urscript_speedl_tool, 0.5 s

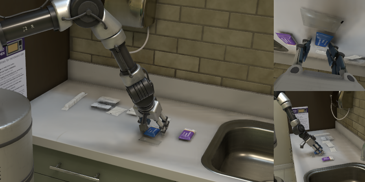R 105 739 1542, 28 78 56, -90 0 44, 62. Camera 768, 2 36 93, 100 -5 0

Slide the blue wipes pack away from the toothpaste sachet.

speedl(in_tool([0.000, 0.000, 0.000, 0.00, 0.00, 0.00]), a=5)
rq_move(195)
